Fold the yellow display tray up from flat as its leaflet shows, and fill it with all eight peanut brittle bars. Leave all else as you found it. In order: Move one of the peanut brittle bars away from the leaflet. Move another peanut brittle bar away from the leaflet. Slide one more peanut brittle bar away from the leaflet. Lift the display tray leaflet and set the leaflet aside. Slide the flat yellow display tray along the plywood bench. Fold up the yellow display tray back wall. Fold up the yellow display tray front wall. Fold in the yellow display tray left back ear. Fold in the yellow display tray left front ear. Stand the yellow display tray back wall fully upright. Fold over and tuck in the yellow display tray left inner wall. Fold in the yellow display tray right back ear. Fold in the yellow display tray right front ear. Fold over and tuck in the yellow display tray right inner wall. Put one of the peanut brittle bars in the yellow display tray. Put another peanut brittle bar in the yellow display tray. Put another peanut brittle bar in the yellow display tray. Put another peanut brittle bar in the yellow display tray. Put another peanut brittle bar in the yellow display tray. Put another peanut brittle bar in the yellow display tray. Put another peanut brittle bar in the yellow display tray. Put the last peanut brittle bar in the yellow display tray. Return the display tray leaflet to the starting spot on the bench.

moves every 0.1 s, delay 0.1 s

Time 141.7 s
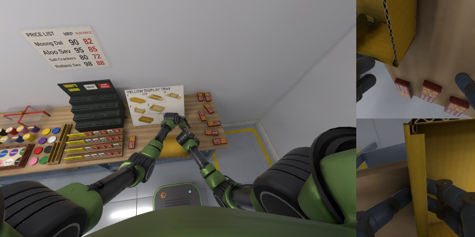C558 R521735334490599512401490497006t500488644i512512645m488512646e554660254 L522724358555578471503533594091t500555646i512446647m488446647e461649281

L499510495
L499511494i500503501
L499512493
L499512493i500505502
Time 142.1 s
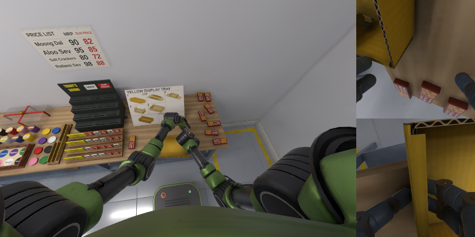C558 R521735334490599512401490497006t500488644i512512645m488512646e554660255 L522725359555578470503534594093t500555646i512443645m488446647e461648282

hold
Li500507503
Li500508503
Rt500504499m500498500 Li500509502
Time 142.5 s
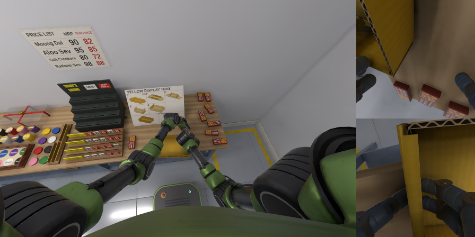C558 R521735334490599512401490497006t500488645i512511645m488511645e554660254 L521727358555578469503535594094t500555646i512441646m488446647e461648282

Rm500499500 Li500506501
Rt500505498i500498500 L500497500
L499492500
L499486501i500505500
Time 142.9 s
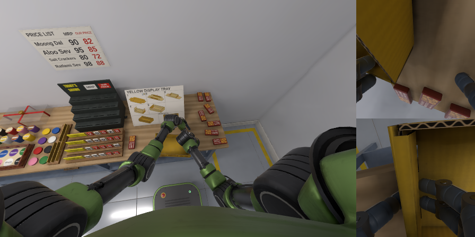C558 R521735334490599512401490497006t500487645i512511645m488510646e554660254 L521728357555578470503533594091t500555646i512446647m488446647e461649281

L499482502
Ri500497499 L501484501i500501499
Rm500498500 L503491500i500498499
Ri500495498 L504497499i500496499
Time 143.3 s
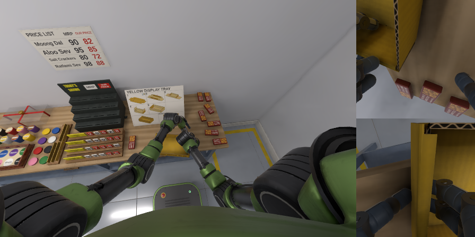C558 R521735334490599512401490497006t500488644i512512646m488511646e554660254 L521723358555578471503533595089t500555646i512451647m488446647e460650279

Li500496500
Li500497500
hold
hold
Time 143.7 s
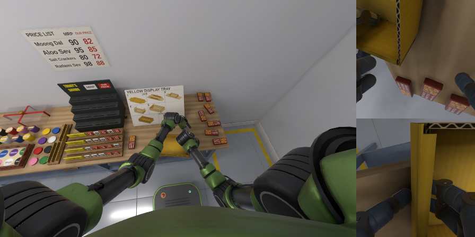C558 R521735334490599512401490497006t500488644i512512646m488511646e554660254 L522723358555578471503533594091t500555646i512447647m488446647e460650280

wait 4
L502500499
L504501500
L505502500
L503504500
L501506499
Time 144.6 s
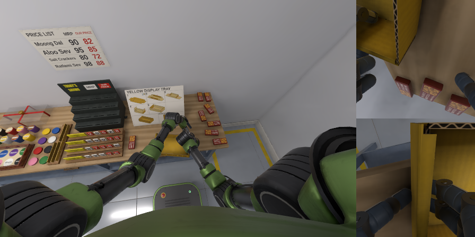C558 R521735334490599512401490497006t500488644i512512646m488511646e554660254 L523723358555578471503533594091t500555646i512446647m488446647e461649280

L500508498
L499508498
L499509497
L499510495
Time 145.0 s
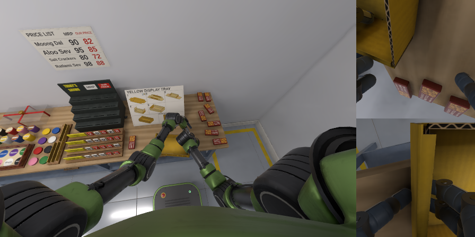C558 R521735334490599512401490497006t500488644i512512646m488511646e554660254 L524725359555578471503533594093t500555646i512444646m488446647e462648282

L499511494i500503501
Li500505502
Li500506502
Li500507502
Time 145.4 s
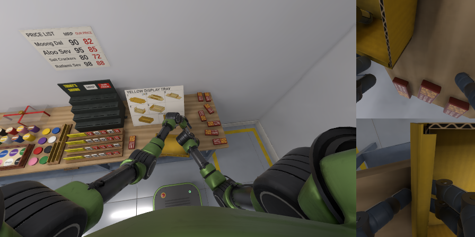C558 R521735334490599512401490497006t500488644i512512646m488511646e554660254 L524726359556577470503535594094t500555646i512442645m488446647e462647283

hold
Li500508503
Li500509503
L500505493503503500500i500510503
L502499494503507500500
L500490495503509500500i500510503
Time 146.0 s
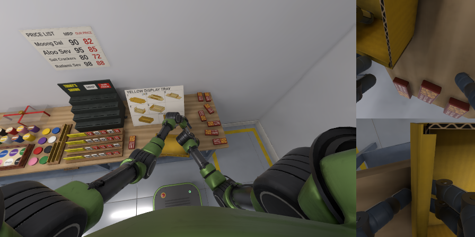C558 R521735334490599512401490497006t500488644i512512646m488511646e554660255 L524725359555577469503536593093t500555646i512443646m488446647e462647284

L494480497504508500500i500509502
L484472499503504501500
L474468498501501502500i500497499
L462470494499498504500i500494498
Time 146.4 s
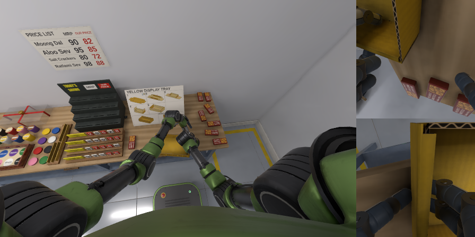C558 R521735334490599512401490497006t500488644i512512646m488511646e553660254 L522720358552578466511534594088t500555646i512453648m488446647e461648282

L450474491498496507500
L442478488498495510500i500496499
L437481487497495511500
L439482487497495511500
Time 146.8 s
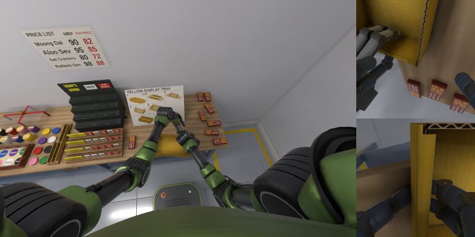C558 R521735334490599512401490497006t500488644i512512646m488511646e554660254 L507712356548581467505535594091t500555646i512447647m488446647e455653275

L443483488497495510500
L456487490497496508500
L474492494
L489497497
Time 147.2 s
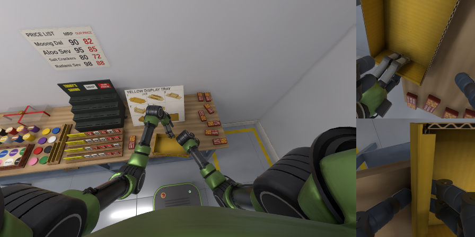C558 R521735334490599512401490497006t500488644i512512646m488511646e554660254 L489706352540585467495538592091t500555646i512446647m488446647e451655269

hold
L499499499500500501500
hold
L500499499
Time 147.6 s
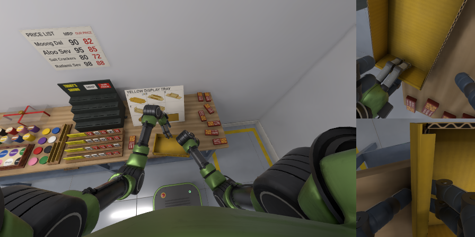C558 R521735334490599512401490497006t500488644i512512646m488511646e554660254 L486705352539586466494539592091t500555646i512446647m488446647e450655269

R500499501500499500500t500505498i500493497m500496498 L499499500500499501500t500496500i500504500m500504500
R502499509500494500500t500509497i500490496m500492497 L489493503499496504500t500489500i500512500m500512500
R505499519500488500500t500511495i500488495m500491496 L477485508499491508500t500489500
R507499529500482500500t500511495 L462476513498485513500t500496500i500503500m500503500
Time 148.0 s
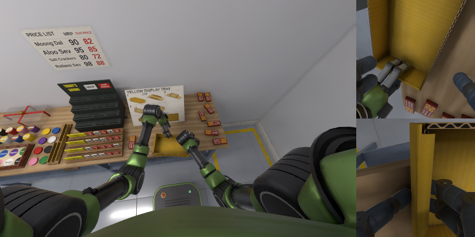C558 R521735335489599511401490495005t500489644i512512646m488510646e554660255 L485705352538586467492539592083t500551646i512450647m488450647e450655269

R507499534501478500500t500511495 L452469516498479516500t500498500i500502500m500502500
R507499537501476500500 L446464517499475518500t500496500i500503500m500503500
R507500537501475500500 L444462516500472519500t500490499i500509500m500509500
R506499536501475500500 L443461515501470519500t500498500i500502500m500502500
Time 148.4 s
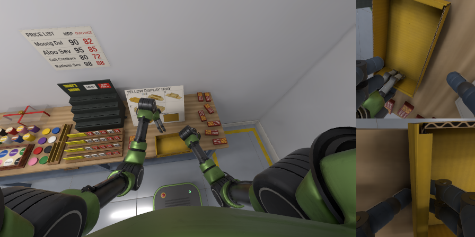C558 R523735345487599508404489473004t500489644i512511646m488510646e551660259 L470696357530591472467538587070t500545646i512456647m488457647e449654273

R505499535501475500500 L443460515502468518500t500502500i500499500m500499500
R504499534501475500500 L443460514503466517500
R503499534501475500500 L444459513505465517500
R502499533501475500500 L444459512506465516500
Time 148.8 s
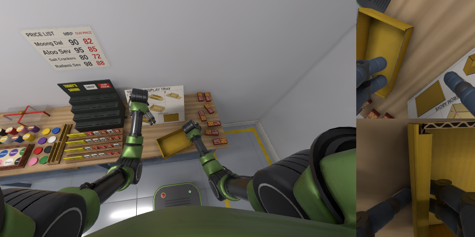C558 R525735357484599504416489447004t500489644i512511646m488510646e549659266 L451683363519597483432526569066t500542646i512459647m488459647e447652278

R501499531501475500500 L445459511507465516500
R500499529501475500500 L451463508508469514500
R499499528501475500500 L460469506507474512500
R499499526501475500500 L474480503505483508500
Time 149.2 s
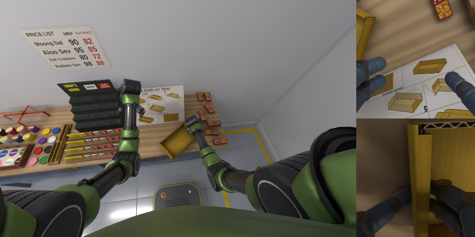C558 R526735368484599500435489425004t500489644i512511646m488510646e548658274 L433670367506600495408508538067t500543646i512458647m488458647e445649284

R498499524501476500500
R497499522501476500500
R497499520501475500500
R496499518501475500500 L500499499500500500500
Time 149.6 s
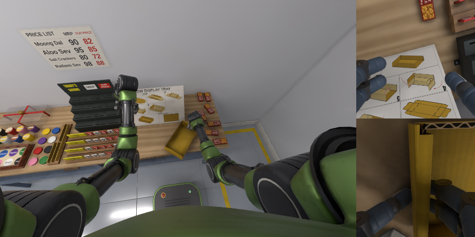C558 R525735375484599496456489411004t500489644i512511646m488510646e547656281 L426666368500600500403500524067t500543646i512458647m488458647e444648286

R495499515501475500500
R495499513501476500500
R496499511501479500500
R497499507500485500500
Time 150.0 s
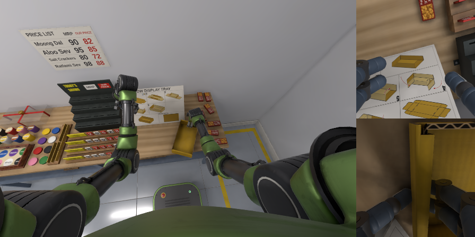C558 R523735382486599492486490401004t500489644i512511646m488510646e547653287 L426665368500600500403500524067t500543646i512458647m488458647e444648286

hold
hold
hold
hold
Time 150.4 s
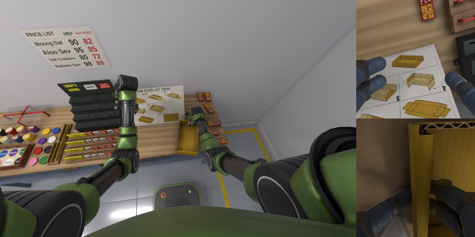C558 R522735384488599490499490401004t500489644i512511646m488510646e546652290 L426665368500600500403500524067t500543646i512458647m488458647e444648286

hold
hold
R501499498
R501499496
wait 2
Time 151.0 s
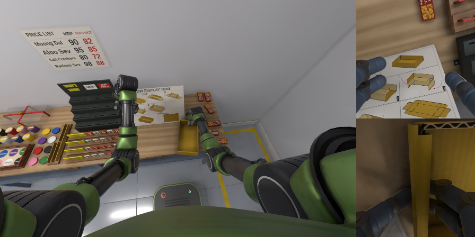C558 R522735384487599490499490401004t500489644i512511646m488510646e547652290 L426665368500600500403500524067t500543646i512458647m488458647e444648286

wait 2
Rt500507498i500492497m500494498
Rt500502499i500498499m500499499
Rt500499500i500501500m500501500
Rt500498500i500502500m500502500
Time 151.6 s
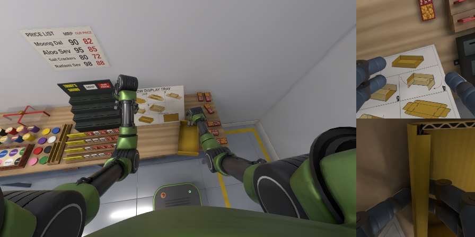C558 R523735383487599490499490401005t500489644i512511646m488510646e547652289 L426665368500600500403500524067t500543646i512458647m488458647e444648286

Rt500497500i500503500m500503500
Rt500495500i500505500m500506500
Rt500485500i500515500m500515500
Rt500478501i500522501m500522501
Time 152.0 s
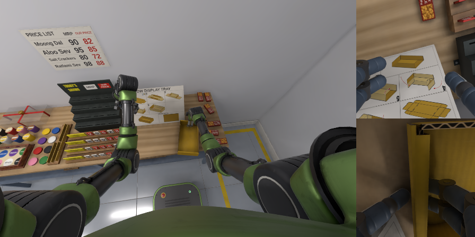C558 R523735383487599490499490401015t500484644i512516646m488516646e547652290 L426665368500600500403500524067t500543646i512458647m488458647e444648286

Rt500479501i500521501m500521501
Ri500513500m500514500
Rt500493500
R501499499
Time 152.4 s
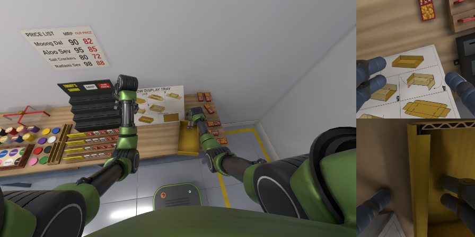C558 R523735383487599490499490401059t500462645i512538647m488537647e547652290 L426665368500600500403500524067t500543646i512458647m488458647e444648286

Rt500498500i500501500
hold
R500499499
hold
R500494499
R500480499
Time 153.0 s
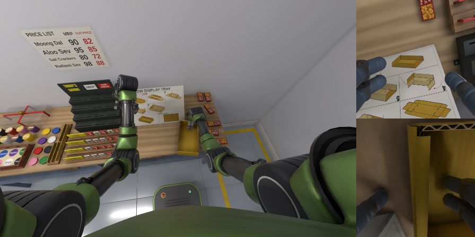C558 R523735383487599490499490401063t500459645i512539647m488539647e547652289 L426665368500600500403500524067t500543646i512458647m488458647e444648286

R501464499
R502451499
R507444501500502500500
R519440508498509500500
